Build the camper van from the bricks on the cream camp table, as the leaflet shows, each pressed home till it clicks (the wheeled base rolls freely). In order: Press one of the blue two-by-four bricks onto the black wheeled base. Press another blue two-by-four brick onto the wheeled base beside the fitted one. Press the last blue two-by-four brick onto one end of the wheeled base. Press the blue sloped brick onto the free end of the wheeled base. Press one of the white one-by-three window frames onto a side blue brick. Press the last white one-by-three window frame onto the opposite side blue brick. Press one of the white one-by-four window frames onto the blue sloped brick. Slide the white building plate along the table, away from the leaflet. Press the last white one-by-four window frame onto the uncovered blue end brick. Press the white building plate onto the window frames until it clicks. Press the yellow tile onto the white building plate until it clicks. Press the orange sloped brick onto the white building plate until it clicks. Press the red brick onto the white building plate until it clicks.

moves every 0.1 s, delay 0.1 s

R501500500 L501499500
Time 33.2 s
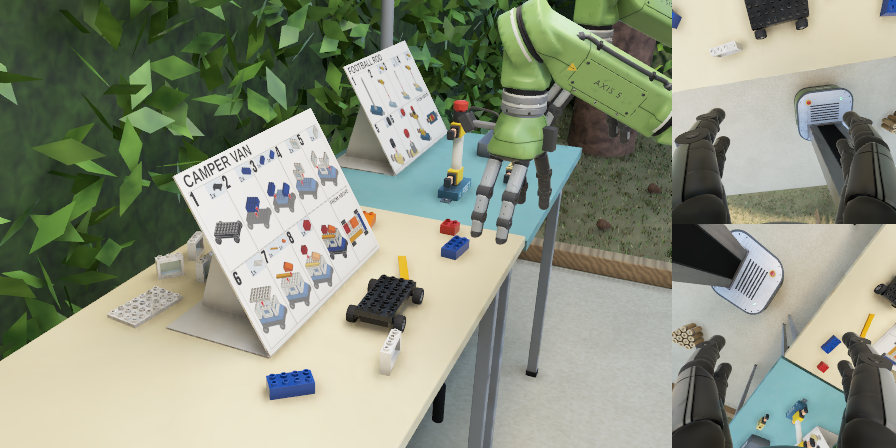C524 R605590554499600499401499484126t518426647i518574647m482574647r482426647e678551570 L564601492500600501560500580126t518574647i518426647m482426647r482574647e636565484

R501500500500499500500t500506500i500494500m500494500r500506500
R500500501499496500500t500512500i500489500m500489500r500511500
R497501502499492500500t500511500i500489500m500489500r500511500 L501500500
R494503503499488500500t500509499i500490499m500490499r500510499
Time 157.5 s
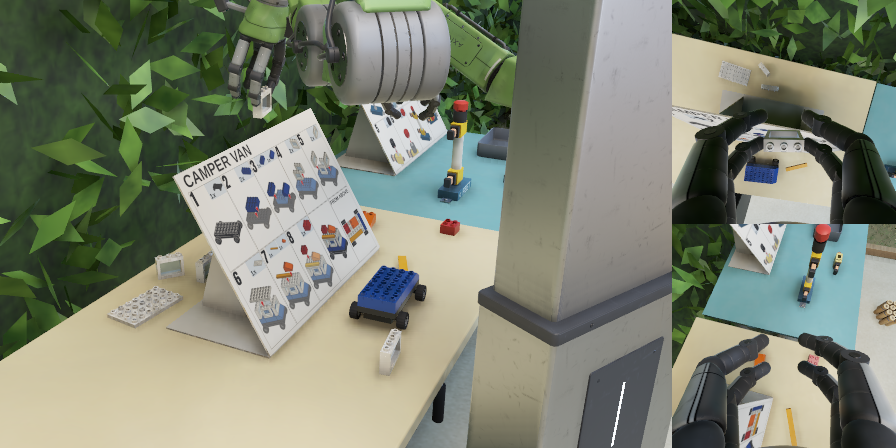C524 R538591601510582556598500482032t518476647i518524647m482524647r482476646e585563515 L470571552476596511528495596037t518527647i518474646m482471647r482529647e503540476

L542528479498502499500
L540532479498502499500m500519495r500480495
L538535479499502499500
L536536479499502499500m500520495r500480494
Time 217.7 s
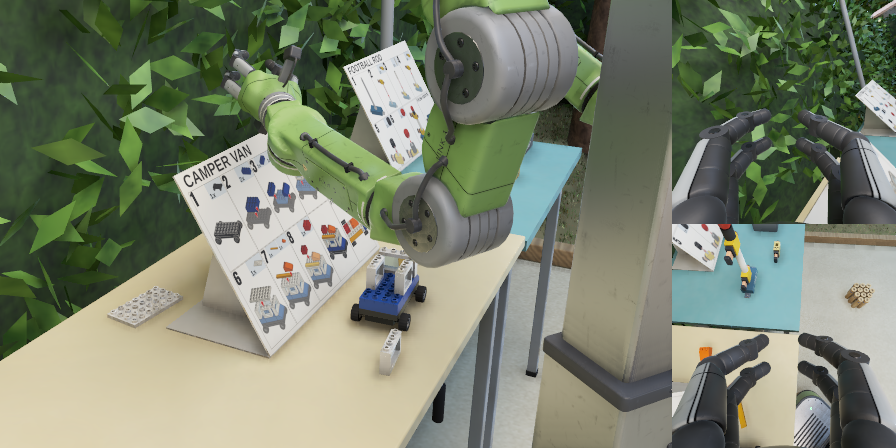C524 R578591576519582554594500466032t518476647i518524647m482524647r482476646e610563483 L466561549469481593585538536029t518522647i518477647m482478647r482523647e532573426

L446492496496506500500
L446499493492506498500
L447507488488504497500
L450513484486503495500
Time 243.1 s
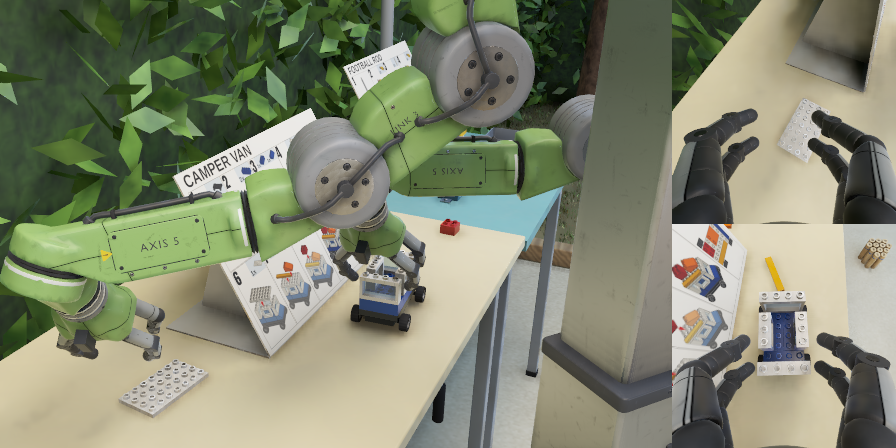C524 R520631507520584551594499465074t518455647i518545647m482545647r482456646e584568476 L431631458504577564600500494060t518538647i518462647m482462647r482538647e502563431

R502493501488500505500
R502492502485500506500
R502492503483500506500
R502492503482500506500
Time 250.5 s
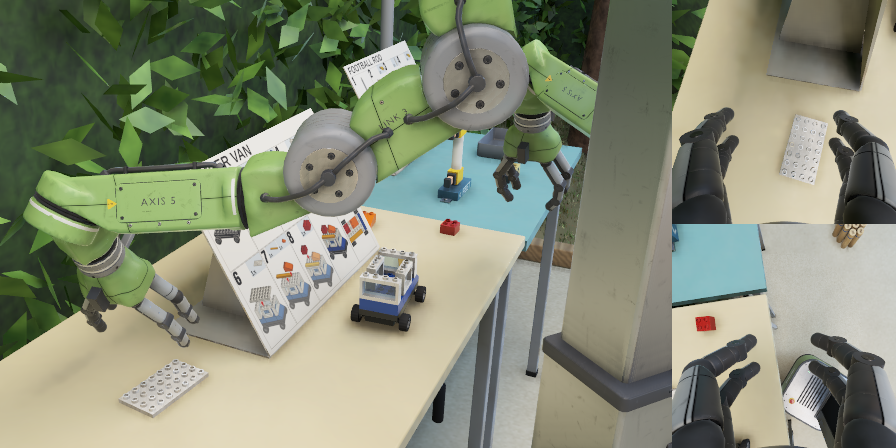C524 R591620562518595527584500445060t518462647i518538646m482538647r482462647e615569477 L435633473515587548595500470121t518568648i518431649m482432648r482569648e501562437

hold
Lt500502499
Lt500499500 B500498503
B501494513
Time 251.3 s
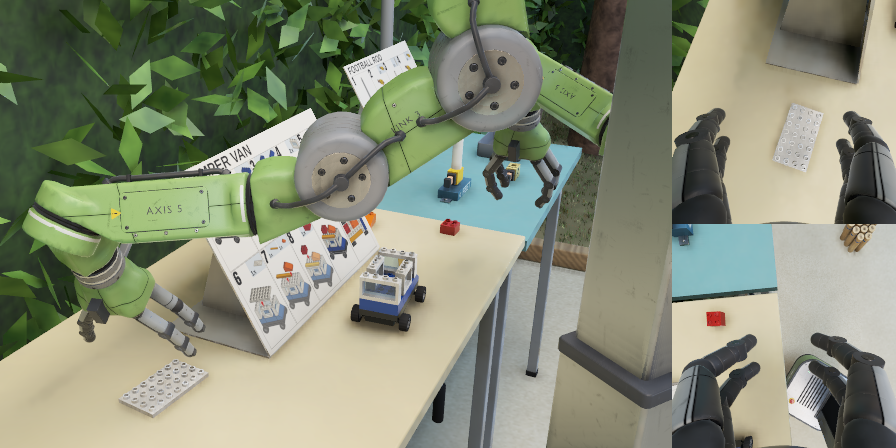C524 R585620566516595529588500452060t518462647i518538646m482538647r482462647e616569483 L436633465511586549597500477126t518574647i518426647m482426647r482574647e505562435

B509469569
B509468572
B509469573
B509470570
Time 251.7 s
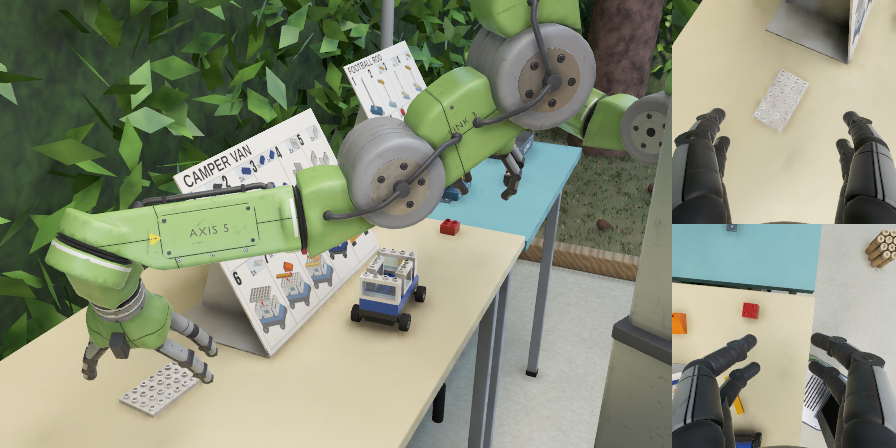C524 R570620574510595531596500470060t518462647i518538646m482538647r482462647e616569498 L444633445501587550600500498126t518574647i518426647m482426647r482574647e517562429

B509472564
B507476555
B505481544
B504486531
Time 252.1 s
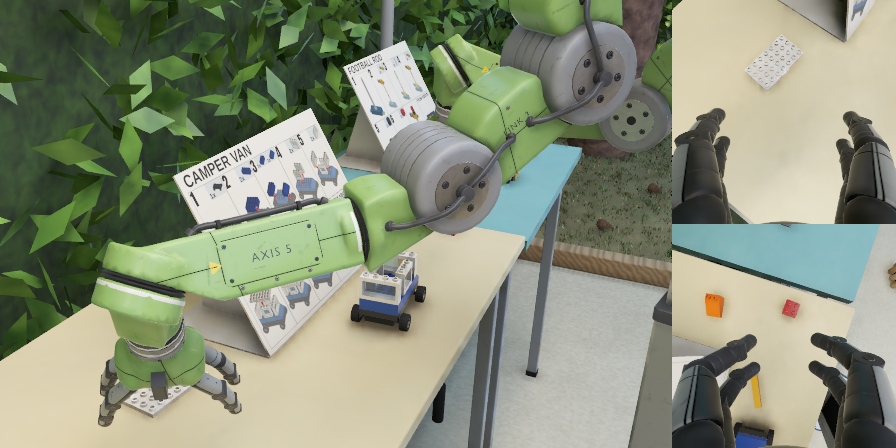C524 R552620579504595532599500489060t518462647i518538646m482538647r482462647e612569513 L454633428491587549599500517126t518574647i518426647m482426647r482574647e529562426

B502492517
L500500498
hold
hold
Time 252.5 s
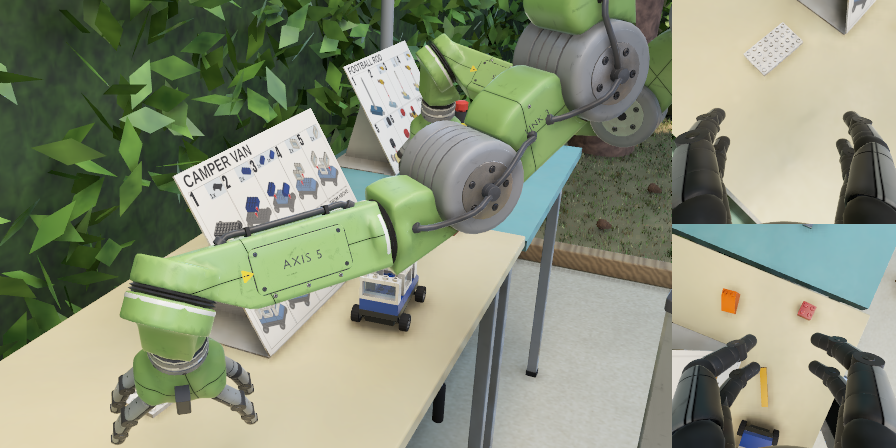C524 R547620579502595532600500496060t518462647i518538646m482538647r482462647e611569518 L458633423488587549597500523126t518574647i518426647m482426647r482574647e533562425

hold
hold
hold
L500499504499502500500t500497500i500503500m500503500r500498500
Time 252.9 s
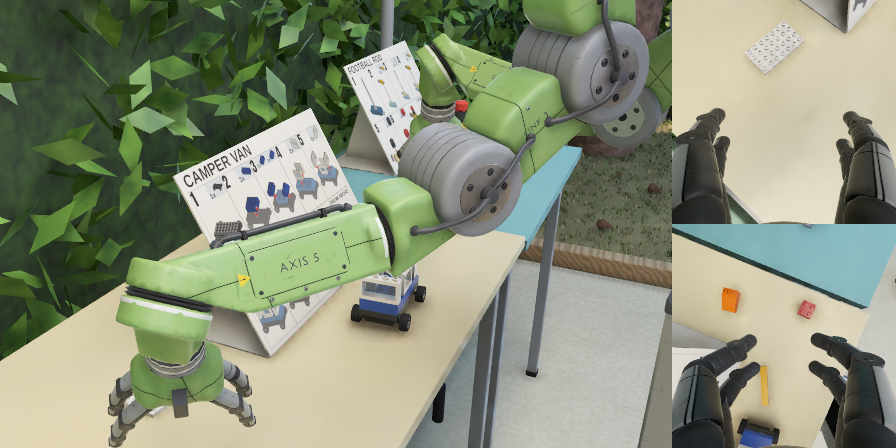C524 R547620579502595532600500496060t518462647i518538646m482538647r482462647e611569518 L458633423489586549597500523126t518574647i518426647m482426647r482574647e533562425

L498499508497504500500t500491500i500509500m500509500r500492500
L495498515495507499500t500488500i500512500m500511500r500489500
L492498523493510499500t500490500i500511500m500510499r500490499
L490498530491513499500t500493500i500511500m500510499r500490499
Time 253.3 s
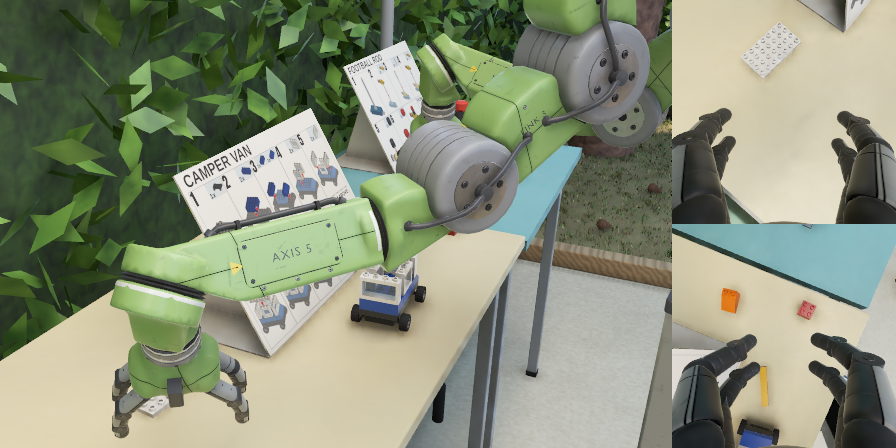C524 R547620579502595532600500496060t518462647i518538646m482538647r482462647e611569518 L457633426492589546599500517114t518565647i518435647m482435647r482566647e532562426

L489497533490514500500t500494500i500511500m500510500r500490500
L489497534490515500500t500495500i500511500m500512500r500489500
L489497535490515500500t500494500i500511499m500512500r500488500
L489499535490515501500t500493500i500511495m500511496r500489497
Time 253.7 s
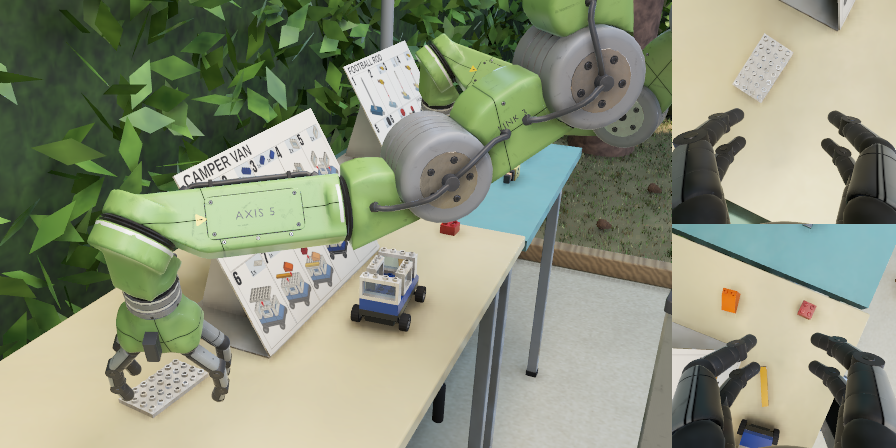C524 R547620579502595532600500496060t518462647i518538646m482538647r482462647e611569518 L452633440501594533600500496091t518556647i518449647m482448647r482553647e526561431

L489500534491515502500t500492500i500511491m500511491r500488491
L489503534491515503500t500492499i500506493m500506493r500494494
L489507533490515503500t500491495i500503495m500503494r500496494
L491513530490515504500t500491492m500501498r500499497
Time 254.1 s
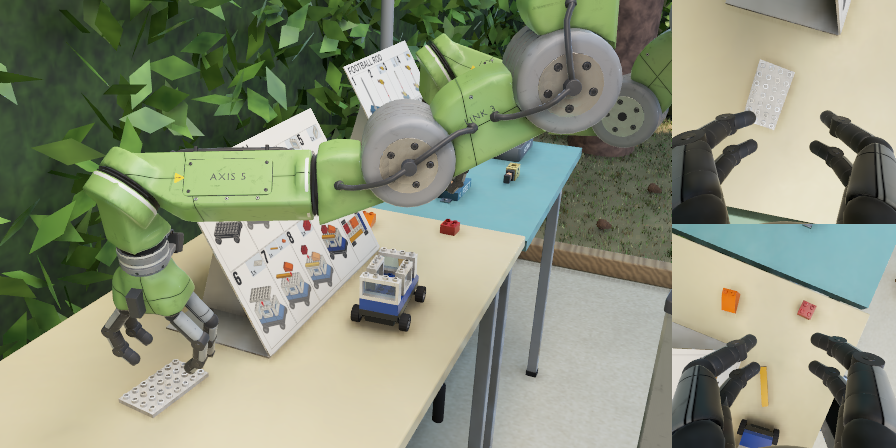C524 R547620579502595532600500496060t518462647i518538646m482538647r482462647e611569518 L447634455505598518596500474068t518547647i518463639m482462640r482538640e520560438

L493517525491514505500t500496498i500504498m500505498r500495497
L496520517493512504500t500495504i500511498m500511498r500489497
L498519509495510504500t500499498i500499500m500499500r500501500
L500515503497506503500t500497496i500501500m500501500r500499500
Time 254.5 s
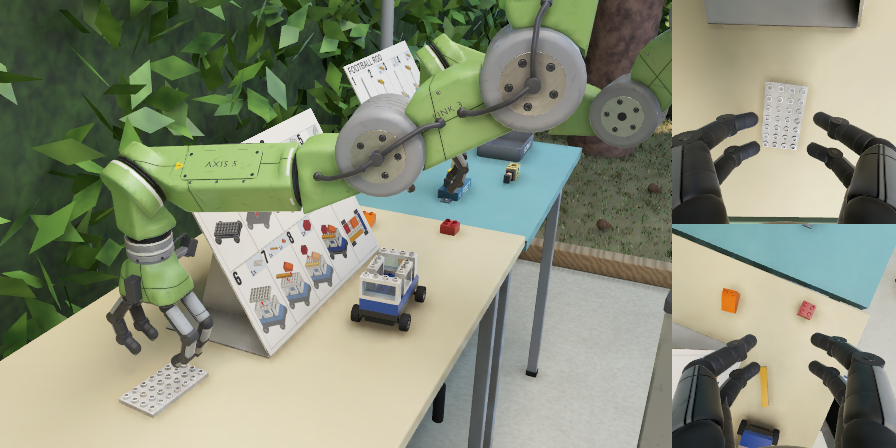C524 R547620579502595532600500496060t518462647i518538646m482538647r482462647e611569518 L443641465502600503589499454055t518538643i518467636m482467637r482533636e515560446

L501510501498503502500t500500494i500494501m500494501r500506501
L501505499
hold
hold
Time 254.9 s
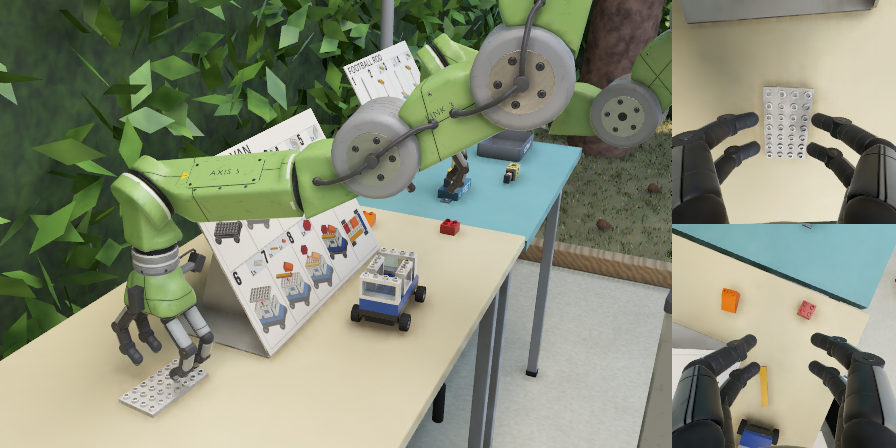C524 R547620579502595532600500496060t518462647i518538646m482538647r482462647e611569518 L443646466500600500586500449056t518536638i518465637m482465637r482535637e515561447

Li500499500
hold
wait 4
L502505498500501500500
L503511497500502500500
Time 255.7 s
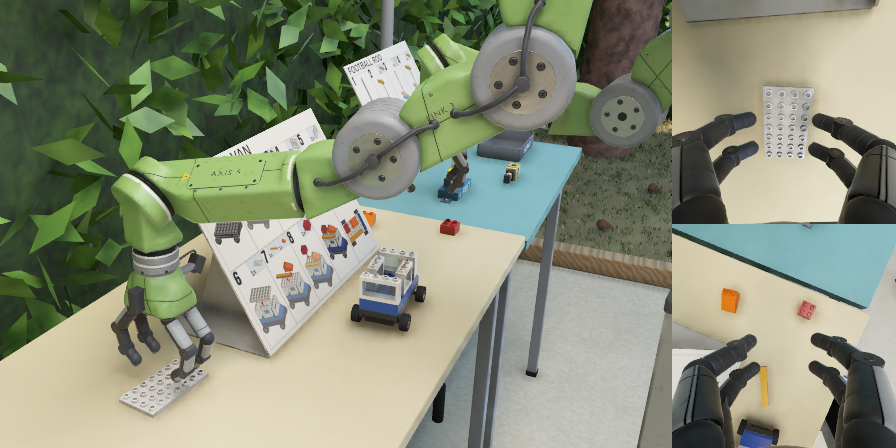C524 R547620579502595532600500496060t518462647i518538646m482538647r482462647e611569518 L443646466499600500586500449057t518537638i518463637m482463637r482536637e515562447

L502515498
L501516499
L501514500
L501509500t500498497i500503496m500502496r500498496
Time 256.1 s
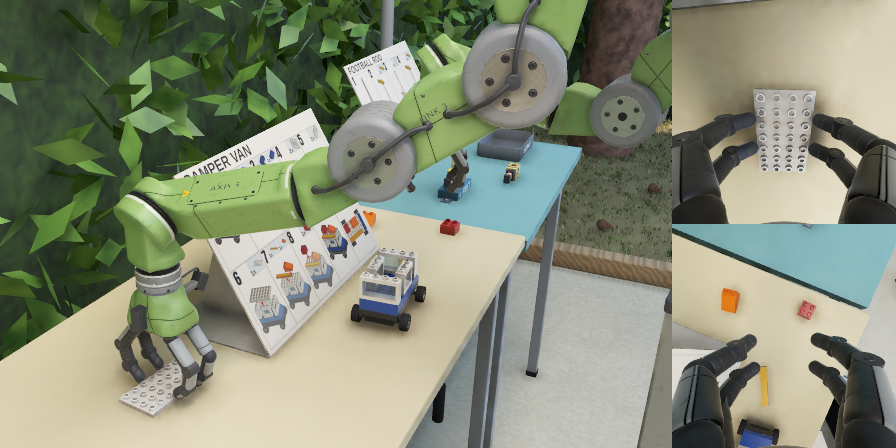C524 R547620579502595532600500496060t518462647i518538646m482538647r482462647e611569518 L443653465500600500585500447058t518537638i518463637m482463637r482536637e514563447

L502506500t500497499i500503500m500502500r500497500
Lt500494499i500507500m500507500r500493500
L501505500r500493501
hold
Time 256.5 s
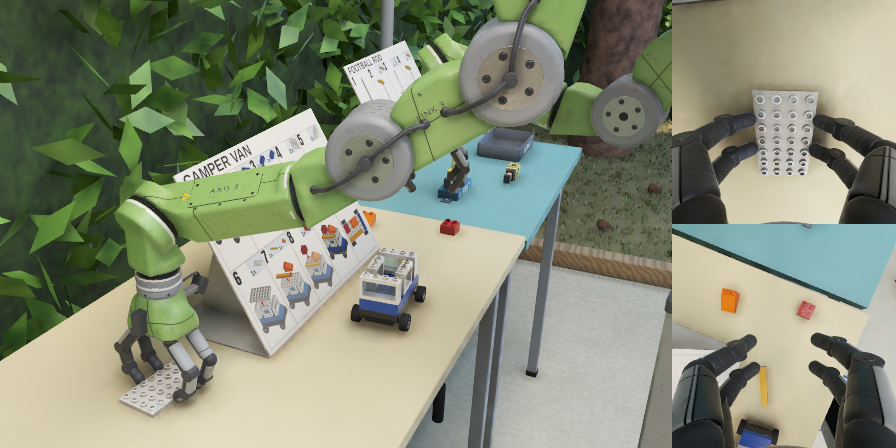C524 R547620579501595532600500496060t518462647i518538646m482538647r482462647e611569518 L443654465499600500585500447057t518537636i518464636m482464637r482536636e512562447

L502506500
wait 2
L502505499
L502503499
L502501500
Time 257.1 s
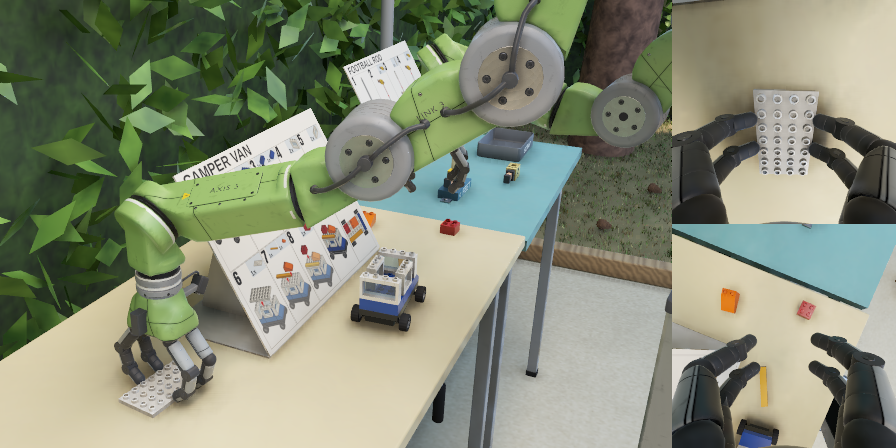C524 R547620579501595532600500496060t518462647i518538646m482538647r482462647e611569518 L443654465499600499585500447057t518537636i518464636m482465637r482536636e512562447

L502499500i500506499
L502496500
L502493500t500496500i500505499
L502491499t500498499i500504499m500504499r500495499
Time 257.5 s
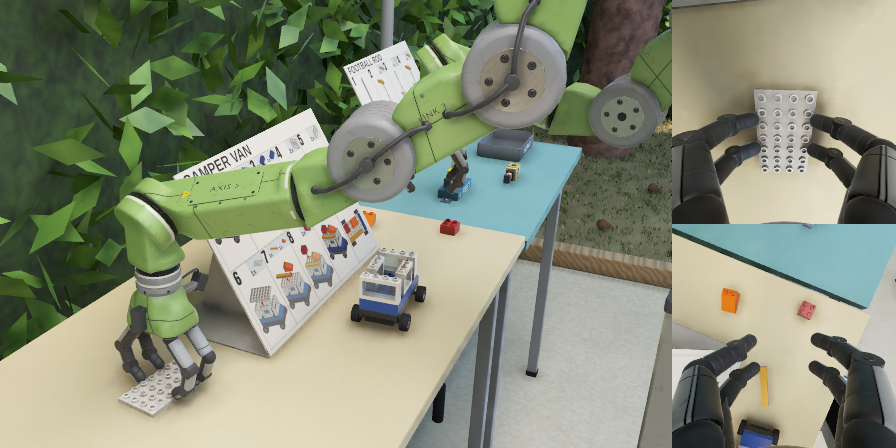C524 R547620579502595532600500496060t518462647i518538646m482538647r482462647e611569518 L443653465500600500585500447052t518534636i518466636m482466637r482534637e513563447

L501489500
L501493500
hold
Lm500503499
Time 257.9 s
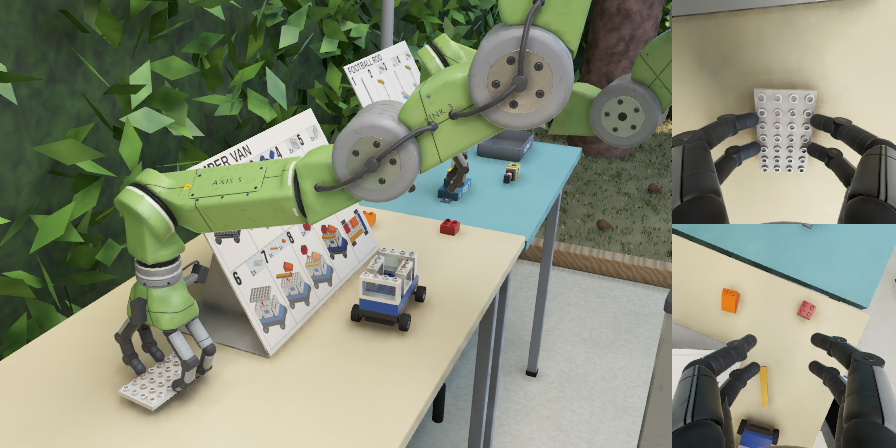C524 R547620579502595532600500496060t518462647i518538646m482538647r482462647e611569518 L443650465499600500585500447052t518534636i518466636m482466637r482534637e515562447

hold
L501498499r500496499
L502494499
L504487499i500503499
L512478498500499500500
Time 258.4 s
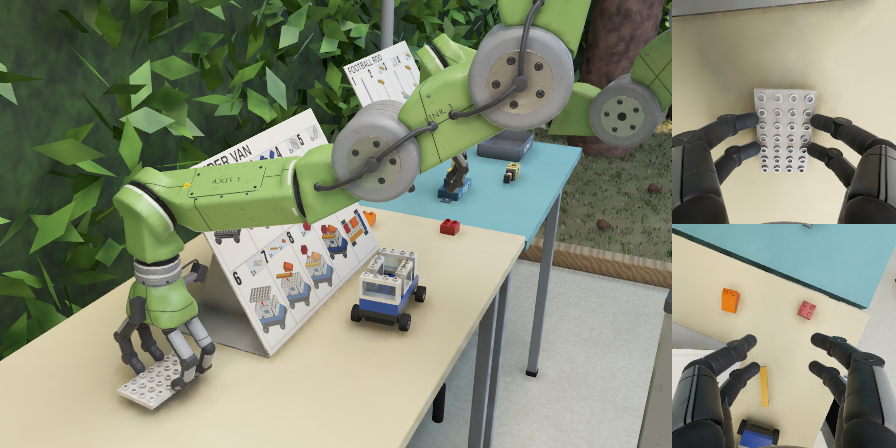C524 R547620579502595532600500496060t518462647i518538646m482538647r482462647e611569518 L443649465500600500585500447052t518534636i518466636m482466637r482534637e515562447

L521471497500498499500
L531467498500497499500
L538465500499497499500i500504499
L544469505499497499500e538500494
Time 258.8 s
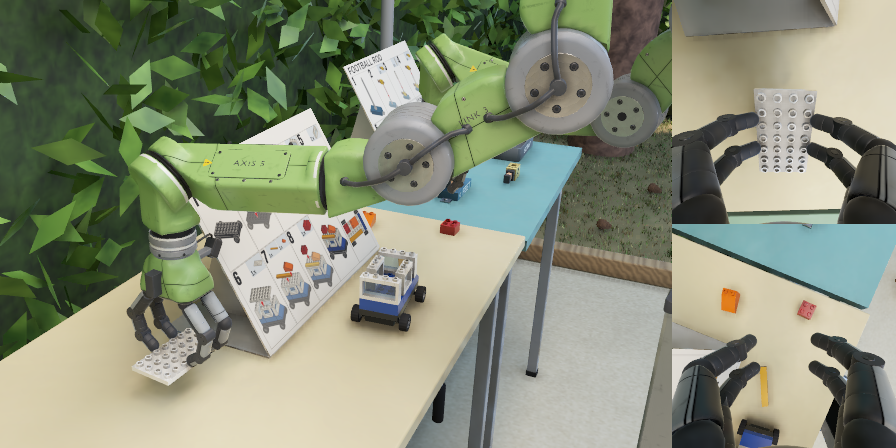C524 R547620579502595532600500495060t518462647i518538646m482538647r482462647e611569518 L451637464499600500586500449052t518534636i518466636m482466637r482534637e526562444

L546474511499497499500
L546481518499497498500
L545488525500497498500
L543495531500497499500
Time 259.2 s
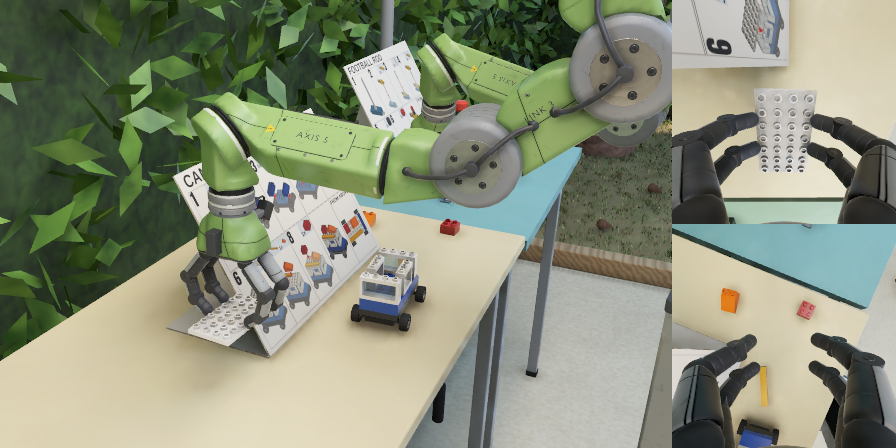C524 R547620579502595532600500495060t518462647i518538646m482538647r482462647e611569518 L471626468500600498588500453052t518534636i518466636m482466637r482534637e543561441

L543498534500497499500
L542500535501496499500
L541500536501497499500
L541500535501497499500
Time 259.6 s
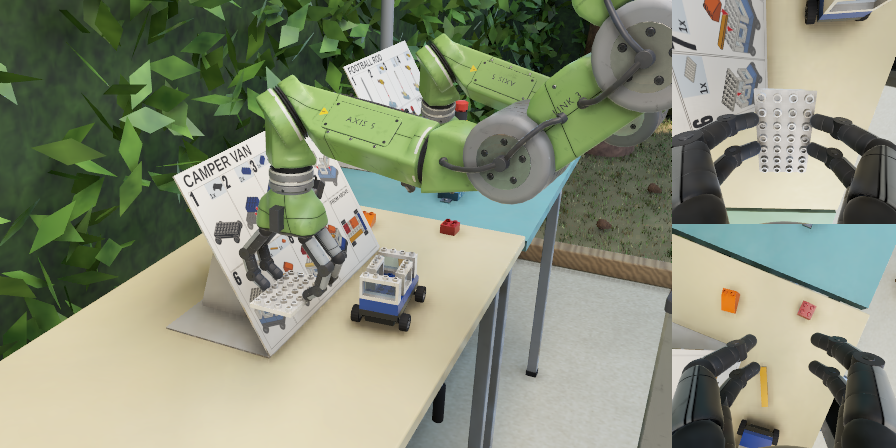C524 R547620579502595532600500495060t518462647i518538646m482538647r482462647e611569518 L489624482500600498591499458052t518534636i518466636m482466637r482534637e552560439

L543498534502497500500
L543495532502497500500
L542494528501497499500
L536494522501498499500
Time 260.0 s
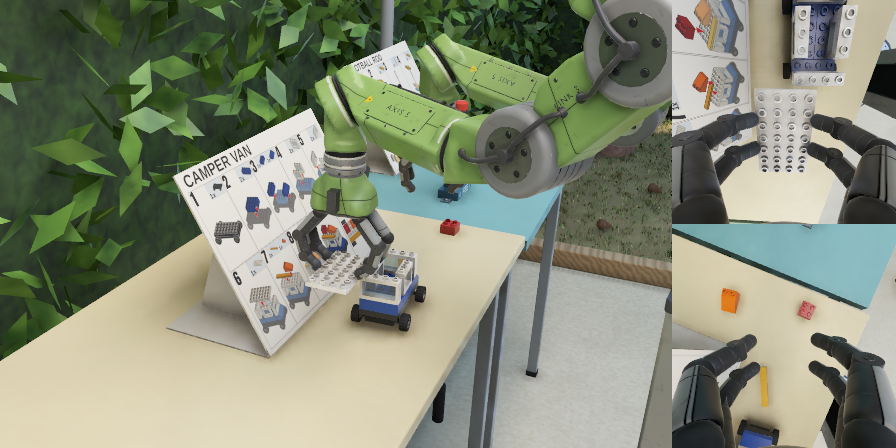C524 R547620579502595532600500495060t518462647i518538646m482538647r482462647e611569518 L507623497499600499592501462052t518534636i518466636m482466637r482534637e554558437

L528496515501498499500
L518502508
L509506504
L503504501
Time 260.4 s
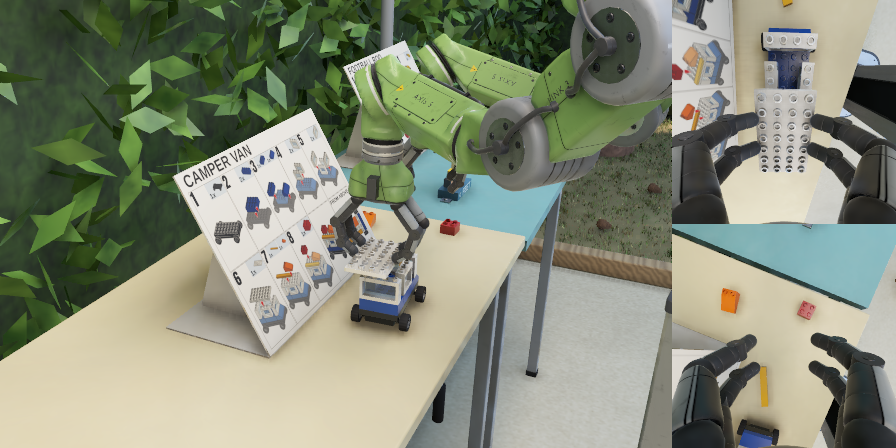C524 R547620579502595532600500496060t518462647i518538646m482538647r482462647e611569518 L519622504499600499593500464052t518534636i518466636m482466637r482534637e555556436

L501501499501500500500
hold
hold
L502500504e498503503
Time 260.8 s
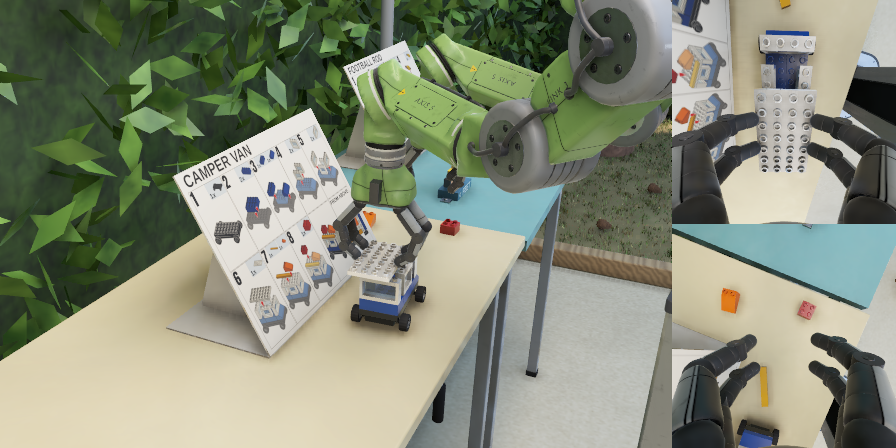C524 R547620579502595532600500496060t518462647i518538646m482538647r482462647e611569518 L519623504500600500594500465052t518534636i518466636m482466637r482534637e555557436

L505501509e497503507
L508502517e495502512
L510503524e493502517
L510507524
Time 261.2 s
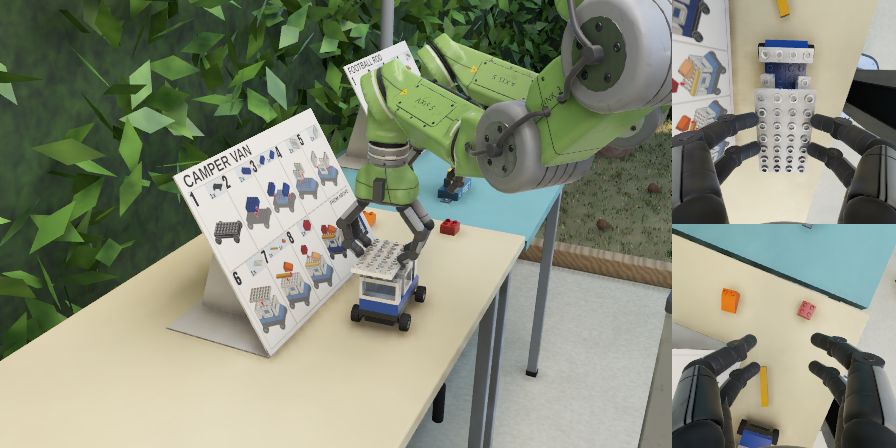C524 R547620579501595532600500496060t518462647i518538646m482538647r482462647e611570518 L521624509500600500593500464052t518534636i518466636m482466637r482534637e554558439

L508509520
L505510511
L503509503
L501507500
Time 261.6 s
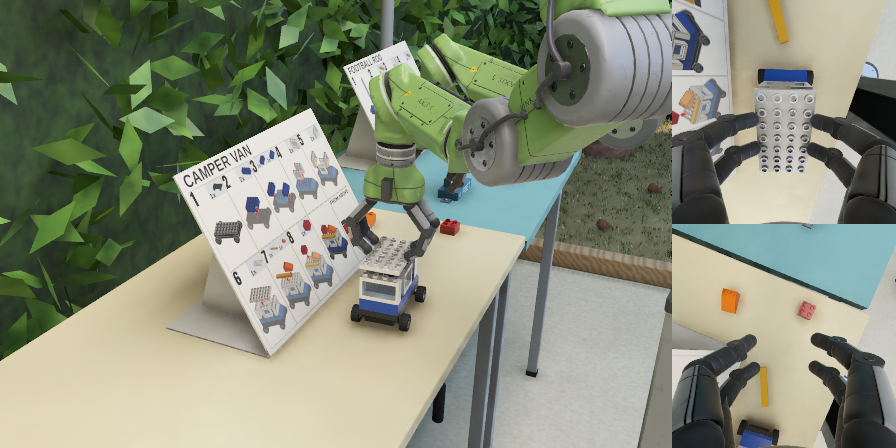C524 R547620579502595532600500496060t518462647i518538646m482538647r482462647e611570518 L524628517500600499594500465052t518534636i518466636m482466637r482534637e552559445

L501505499
L500502499
hold
Lt500498500r500496499
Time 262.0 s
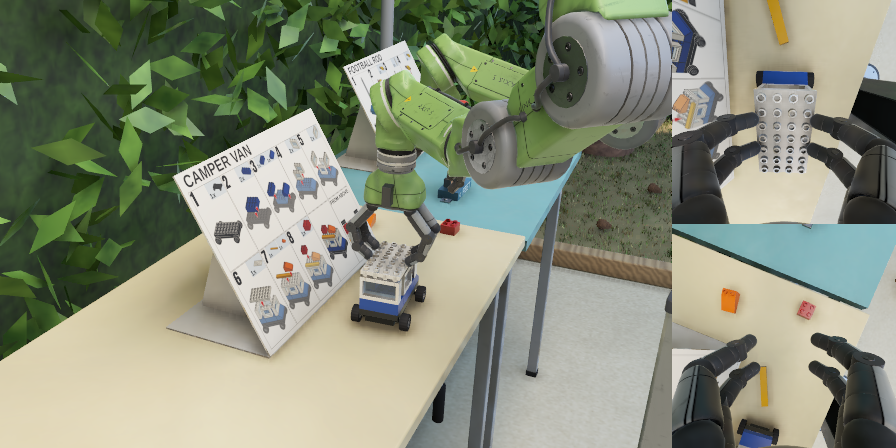C524 R547620579501595532600500496060t518462647i518538646m482538647r482462647e611570518 L525630517500600500594500465052t518534636i518466636m482466637r482534636e551560446

hold
hold
L500500498
L500499498
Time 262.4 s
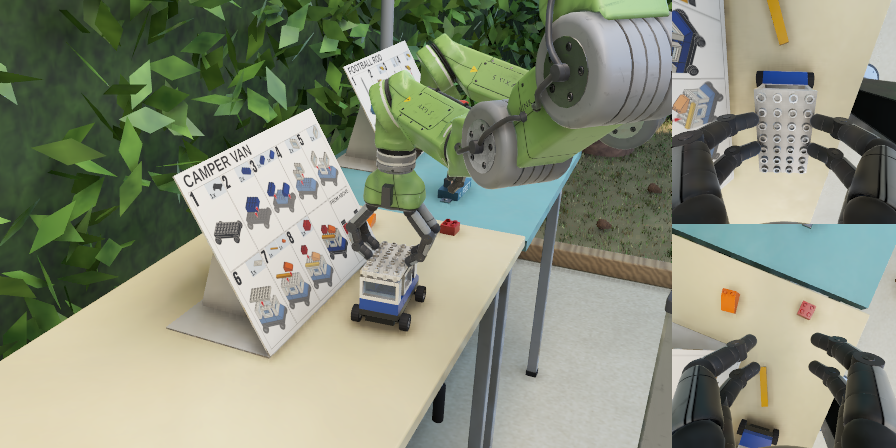C524 R547620579501595532600500496060t518462647i518538646m482538647r482462647e611570518 L525630518500600500594500465052t518534636i518466636m482466637r482535636e551560446

L500498498
hold
L501500499
L501502499
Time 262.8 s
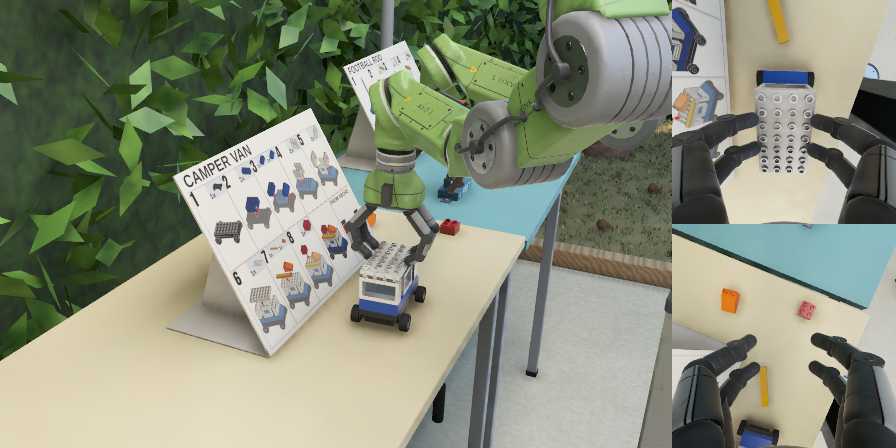C524 R547620579502595532600500496060t518462647i518538646m482538647r482462647e611570518 L524629517500600500594500465052t518534636i518466636m482466637r482534636e552560445

hold
hold
L500504498
L500507497499500500500
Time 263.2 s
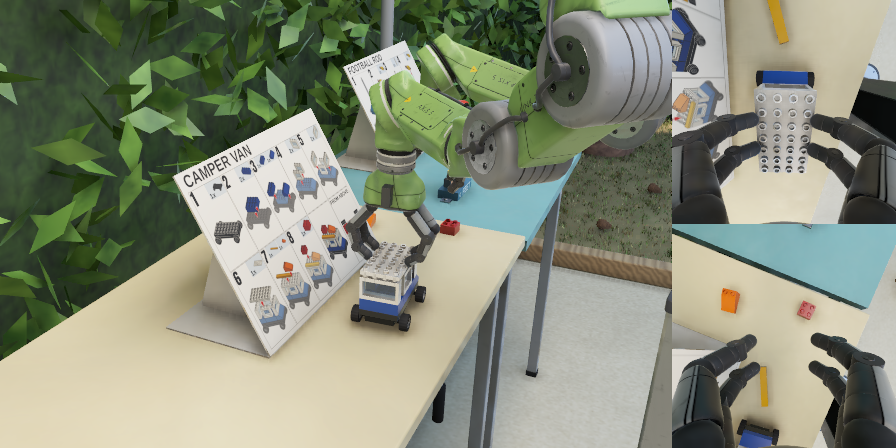C524 R547620579501595532600500496060t518462647i518538646m482538647r482462647e611570518 L524630517500600500594500465052t518534636i518466636m482466637r482534636e552560445

L501509496
L501512496
L501514495498500500500
L501517493
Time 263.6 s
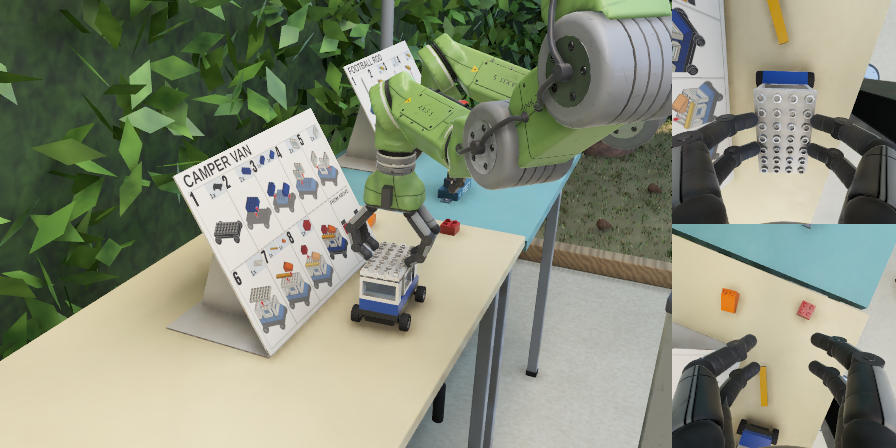C524 R547620579501595532600500496060t518462647i518538646m482538647r482462647e611570518 L524630517500600500593500464053t518534635i518466635m482466636r482534635e551560446

L501520493
L501522492497500499500
L501524491
L501526491
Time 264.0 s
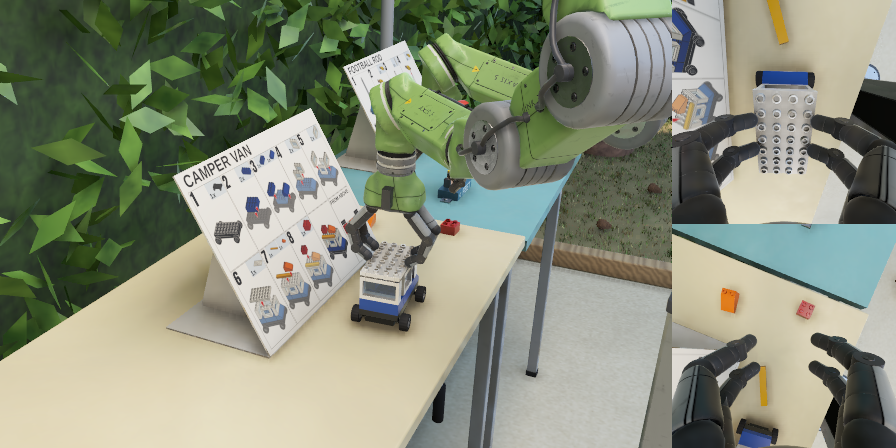C524 R548620579501595533600500496060t518462647i518538646m482538647r482462647e611570518 L524630517500600500593500464053t518534634i518465634m482465635r482534634e551560446

hold
hold
hold
L502526491494500500500
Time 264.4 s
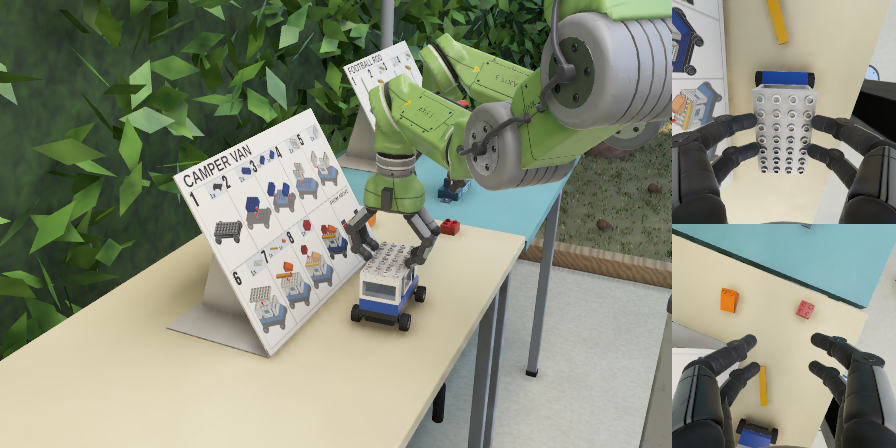C524 R548620579501595533600500496060t518462647i518538646m482538647r482462647e611570518 L524631517500600501593500464053t518534633i518465634m482465635r482534634e551560446

L502526491493500501500
L502527490492500501500
R498501501 L498501501501500499500
hold
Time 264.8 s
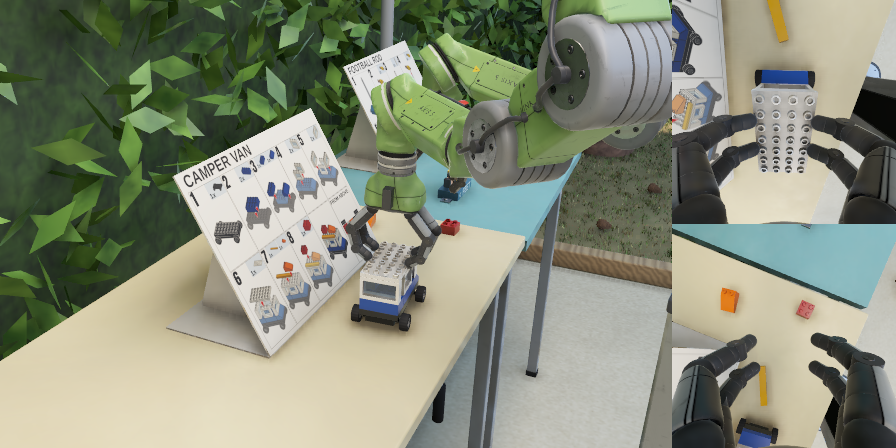C524 R548620579501595533600500496060t518462647i518538646m482538647r482462647e611570518 L525631517499600498593500464054t518534632i518465633m482465635r482534634e551560447

L498503502500500500500t500497499i500506499m500505498r500495498
hold
hold
hold
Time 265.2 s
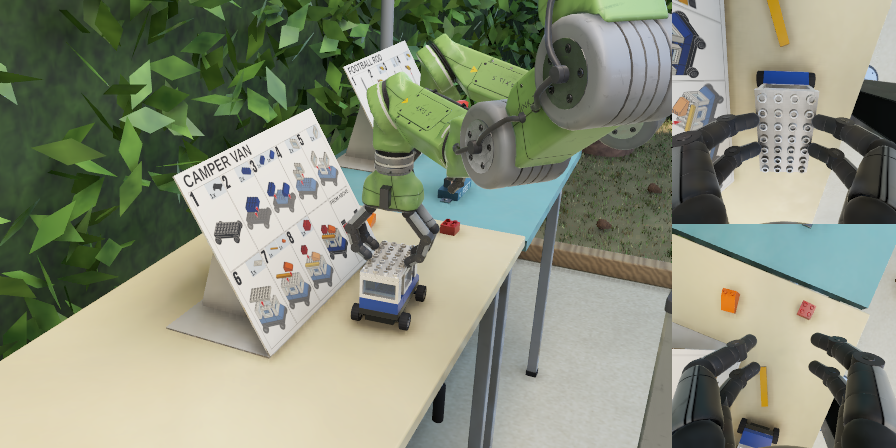C524 R547620579501595532600500496060t518462647i518538646m482538647r482462647e611570518 L524630518501600500593499464053t518536634i518467634m482466635r482535636e551560446

hold
L499501499
L499499499
L499497499
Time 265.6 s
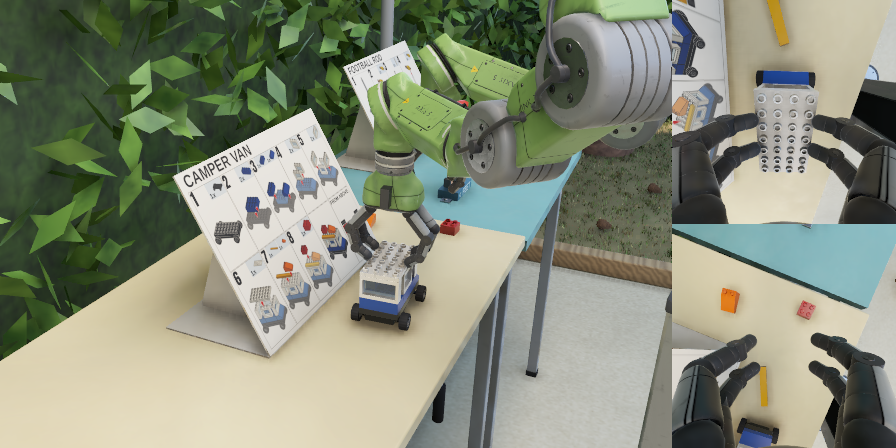C524 R547620579501595532600500496060t518462647i518538646m482538647r482462647e611570518 L524631518501600500593500464053t518535634i518466634m482466635r482535635e551560446

L500496499
hold
hold
hold
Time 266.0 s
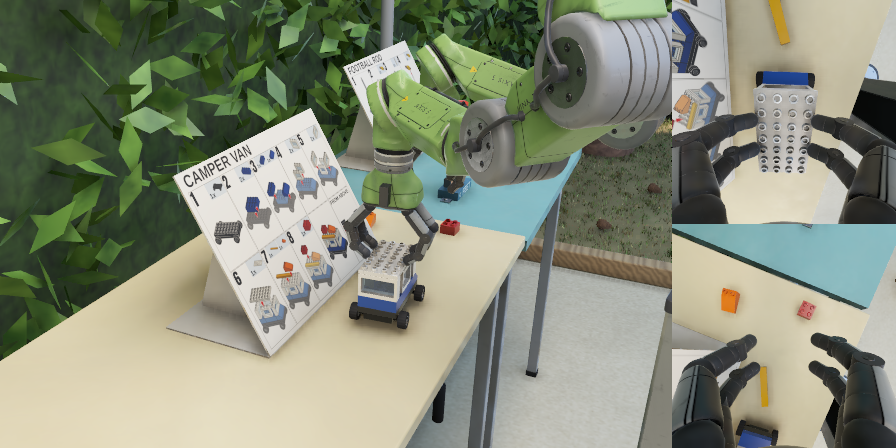C524 R547620579502595532600500496060t518462647i518538646m482538647r482462647e611570518 L524630518500600500593500465053t518535634i518466635m482466635r482534635e551559446

R499500497498500500500t500494500i500505500m500506500r500494500 L500499500500498500500
R497500495495500500500t500489500i500511500m500511500r500489500 L500499500500495500500
R495499491491501500500t500489500i500512500m500512500r500488500 L500499499500492500500
R493499485487502499500t500493500i500508500 L501499499500490500500
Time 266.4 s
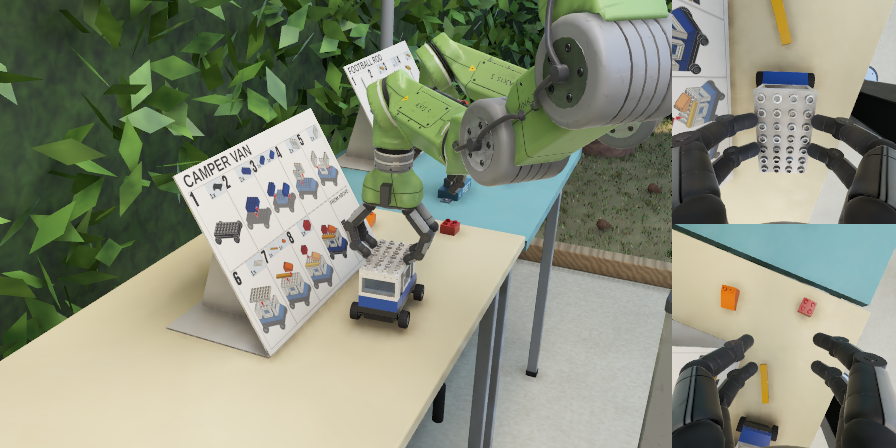C524 R546620578502596529600500495070t518457647i518543647m482543647r482457647e610570518 L524629518500600499595500468053t518535634i518466635m482466635r482534635e551559447

R490500481483502499500 L501500499500490500500
R488500480481502499500 L501500499500491500500
R488502478481502499500 L501501499500494500500
R488502477481502499500 L500502499500497501500
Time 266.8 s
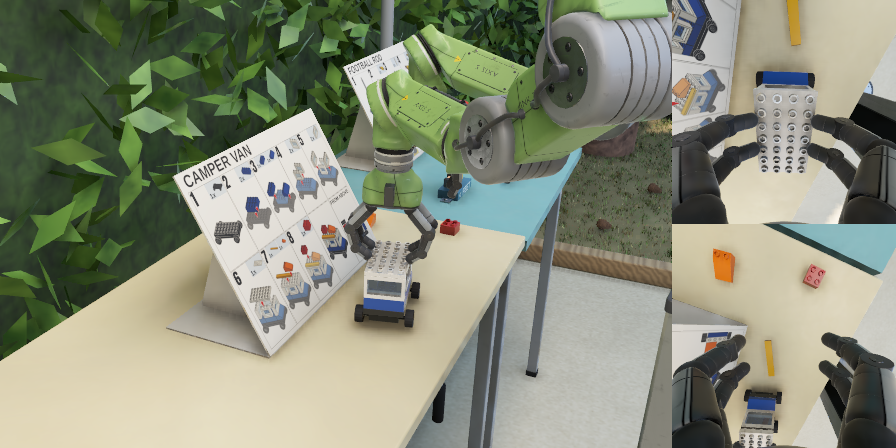C524 R542621570503600506600497493084t518450647i518550647m482550647r482450647e603568523 L524630518501600499598499482053t518535634i518466635m482466635r482534635e551559447

R488504477481502499500 L500503499
R488505477481502500500 L501503499
R488506477481502500500
R488507477481502499500
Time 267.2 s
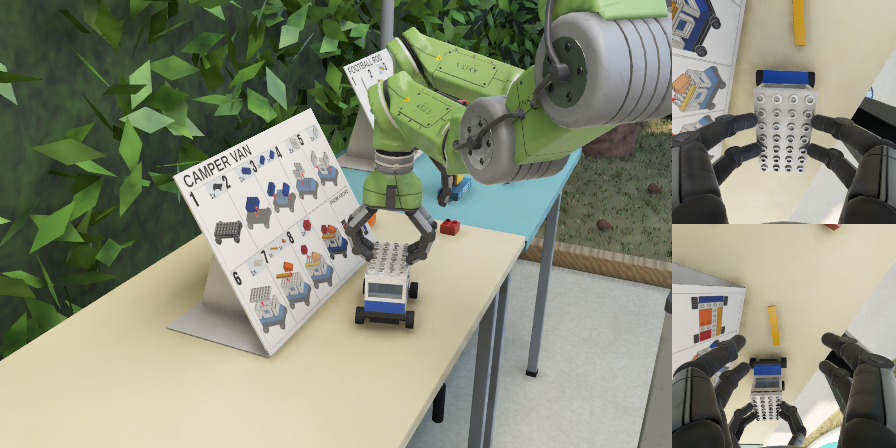C524 R536622560504597478599494491084t518450647i518550647m482550647r482450647e596566528 L524630518500600499599500485053t518534634i518465635m482468634r482534635e551559447

R488508477481502499500
R489510477481502500500
R491512476481502500500
R491513476483502500500
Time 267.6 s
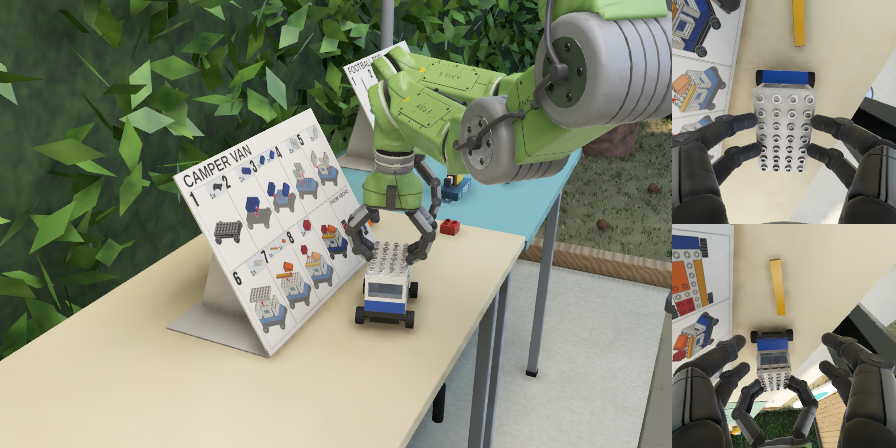C524 R531626549505587451599490491084t518450647i518550647m482550647r482450647e589566534 L524630518500600499599500485053t518534634i518465635m482468634r482534635e551559447

R492516474490501500500
R493518473
R496517476
R498513483
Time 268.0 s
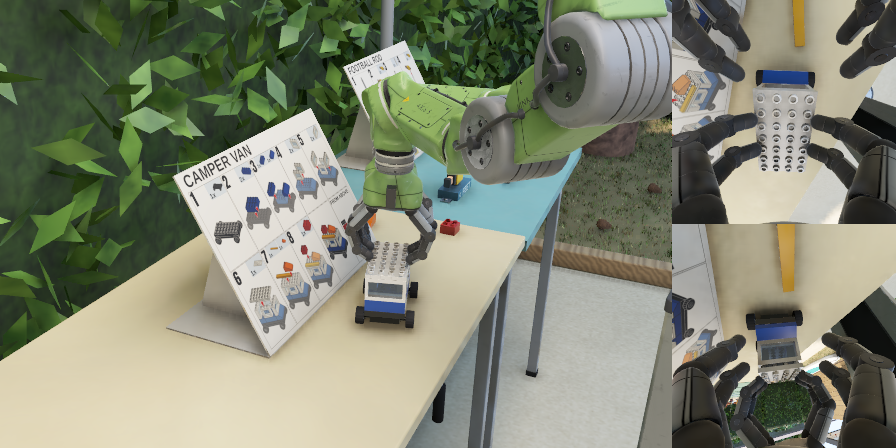C524 R527633538505577437599487492085t518450647i518550647m482550647r482450647e586569534 L524630518500600499599500485053t518534634i518465635m482468634r482534635e551559447

R499511488
R500508492
R501505496
hold
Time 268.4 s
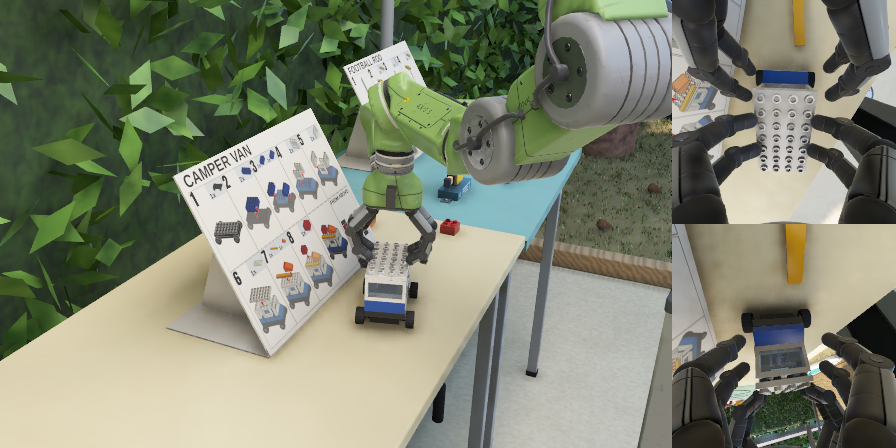C524 R526638532504578437599488492085t518450647i518550647m482550647r482450647e587571532 L524630518500600499599500485053t518534634i518465635m482468634r482534635e551559447

hold
hold
hold
hold
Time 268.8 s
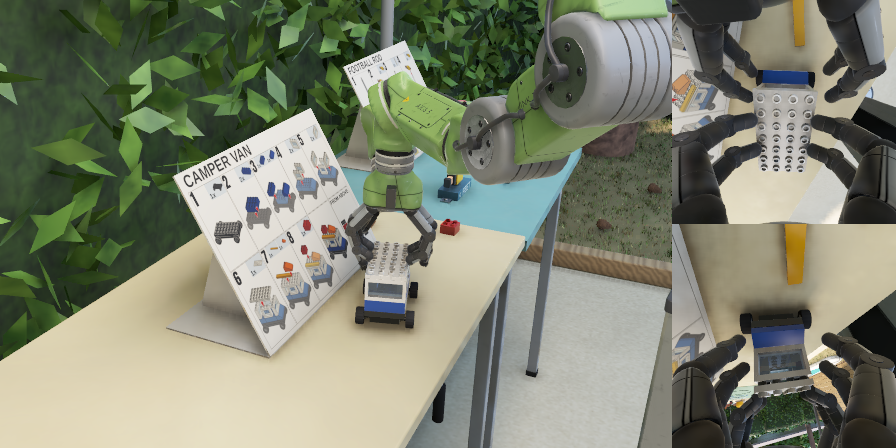C524 R526638532504578437599488491085t518450647i518550647m482550647r482450647e588571532 L524630518500600499599500485053t518534634i518465635m482468634r482534635e551559447

R499499499
hold
hold
hold
